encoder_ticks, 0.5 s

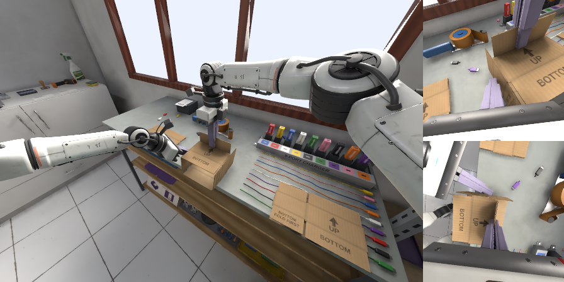R joints 108 3 -120 47 -57 83 -12, 595 -69 123, 1 -1 -100, 77 -64 1, 2. L joints 89 30 -107 79 -72 28 -21, 628 19 42, 38 -61 -70, -86 -52 -1, 0. Torso joints 316. Base. Head -7 38. Camera 154 -10 478, 78 -9 -61, -12 -99 0
3281,2077,680,2588,1400,2987,1906,2,3062,2388,829,2945,1229,2367,1809,0,316,0,0,2048,1970,2479

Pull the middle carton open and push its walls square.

3262,2052,683,2541,1403,2995,1888,0,3179,2548,676,3214,863,2230,2264,0,313,0,0,2048,1970,2479
